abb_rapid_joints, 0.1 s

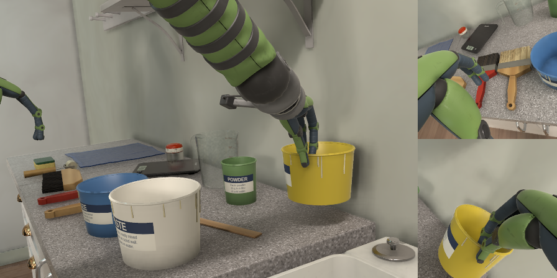R joints 35 39 12 83 106 11 -143, 802 -527 149, 42 0 -91, 91 0 42, 1, tips 14 33 146, 22 48 144, 6 50 144. L joints -40 25 -16 118 -70 26 82, 578 49 206, 0 0 -100, -100 0 0, 118, tips 15 27 141, 23 -110 144, 6 -110 144. Torso joints 530. Camera 47 -824 331, 82 55 -17, 55 -83 -8
T_ROB_R: MoveAbsJ [34.8,39.2,11.6,83.2,106.4,11.1,-142.9], vmax, fine, tool0;
T_ROB_R: g_MoveTo 0.6;
T_ROB_R: Set_thumb [14.2,33.1,146.0];
T_ROB_R: Set_index [22.0,48.0,143.5];
T_ROB_R: Set_middle [6.3,49.5,143.8];
T_ROB_L: MoveAbsJ [-40.5,25.4,-16.1,118.1,-69.8,26.4,82.3], vmax, fine, tool0;
T_ROB_L: g_MoveTo 118.1;
T_ROB_L: Set_thumb [15.1,27.5,140.9];
T_ROB_L: Set_index [23.1,-110.2,143.8];
T_ROB_L: Set_middle [6.1,-110.3,143.7];
Set_torso [530.0];

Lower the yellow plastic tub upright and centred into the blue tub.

T_ROB_R: MoveAbsJ [33.6,31.8,13.3,87.1,84.3,9.6,-119.8], vmax, fine, tool0;
T_ROB_R: g_MoveTo 0.0;
T_ROB_R: Set_thumb [17.1,54.3,143.8];
T_ROB_R: Set_index [19.6,34.8,137.3];
T_ROB_R: Set_middle [5.4,41.4,139.6];
